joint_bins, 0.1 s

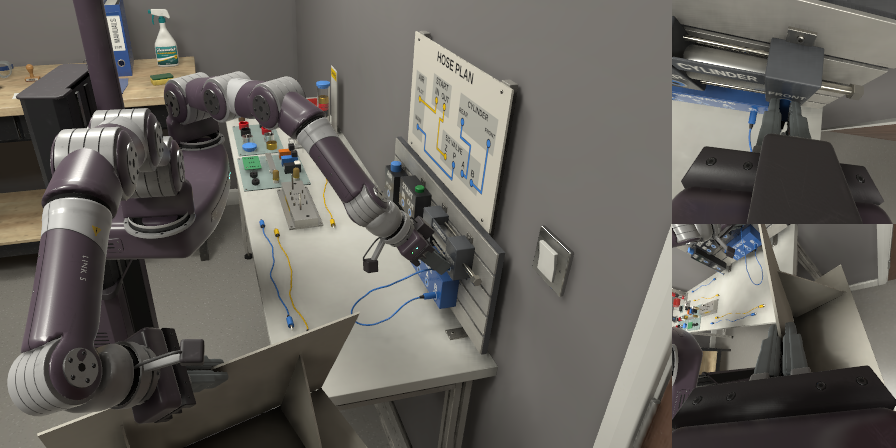R joints 84 51 15 54 -146 -100 -103, 220 -589 309, 49 61 -62, 37 -79 -49, 7. L joints -45 76 -7 59 118 -42 -78, 600 -173 187, 70 15 -70, 21 -98 0, 13. Torso joints 816. Base. Camera 367 -1121 847, 2 86 -51, 100 -2 0

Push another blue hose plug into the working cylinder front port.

128 128 128 128 128 128 128 1 126 125 129 132 126 128 132 0 128 128 128 128
